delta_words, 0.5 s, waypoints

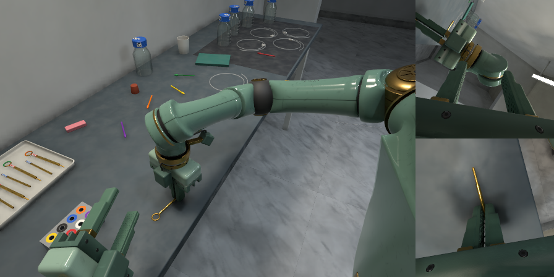R -70 505 382, 0 100 1, 77 1 -64, 4. L -136 351 238, 16 0 99, -37 -93 6, 50. Camera 517, 0 66 75, 100 0 0

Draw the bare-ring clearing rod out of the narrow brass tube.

R left 9 up 73 away 8 ccw 13 close 4 L right 1 down 22 away 17 close 10
